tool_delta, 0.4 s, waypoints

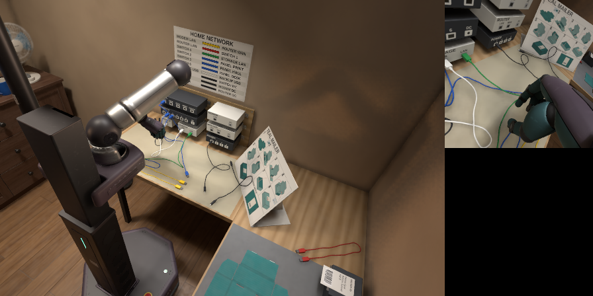R -267 842 1058, 4 99 15, 99 -2 -13, 13, tips 16 27 124, 15 66 125, 7 44 74, -10 40 66, -22 39 59. Base. Camera 997, 6 64 76, 100 -9 0

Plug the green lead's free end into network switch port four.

R486475501513513444499t500500500i500500500m500500500r500500500l500500500 B500500500
